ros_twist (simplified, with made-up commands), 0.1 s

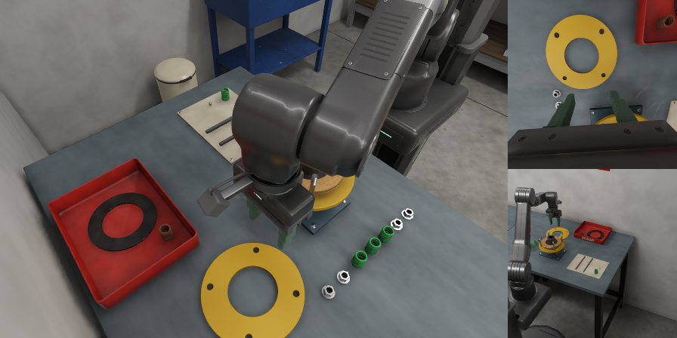R 664 123 143, -1 -1 -100, 1 -100 1, 57. Base. Camera 843 299 581, -41 -49 -77, -76 65 -1

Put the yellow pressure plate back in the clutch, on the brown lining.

twist: {linear: {x: 0.142, y: 0.054, z: -0.196}, angular: {x: 0.02, y: -0.01, z: -0.04}}
gripper: {position: 0.057}
cmd_vel: {linear: {x: 0.000, y: 0.000}, angular: {z: 0.00}}
